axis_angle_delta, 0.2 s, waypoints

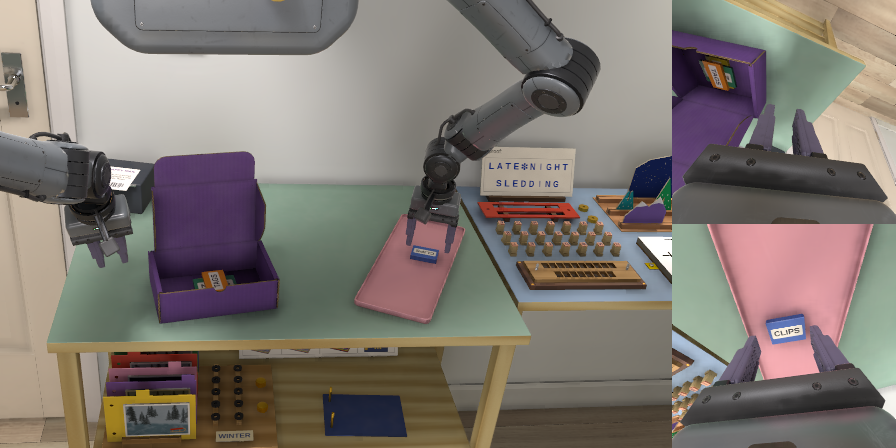R 261 -460 47, 16 -7 -99, 44 90 1, 70. L 123 172 141, 35 -14 -92, -4 99 -16, 28. Base. Camera -1019 105 870, 83 -23 -50, -22 -97 8

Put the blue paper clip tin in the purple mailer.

right position: 0.2 0.2 -2.1; rotation: -0.18 0.19 0.96 0.3; gripper: 6.7
left position: 0.0 0.0 0.0; rotation: 0.57 -0.82 -0.01 0.8
base: 0.1 0.0 0.0
